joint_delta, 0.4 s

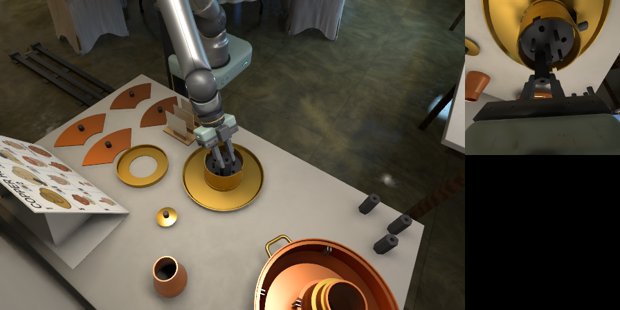R joints 90 35 44 113 -16 18 -27, 411 -412 828, 47 -13 -87, 26 97 0, 29. Torso joints 408. Base. Camera 660 -803 1456, -31 53 -79, 82 57 6

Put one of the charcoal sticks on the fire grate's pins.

R499501499500500499500510
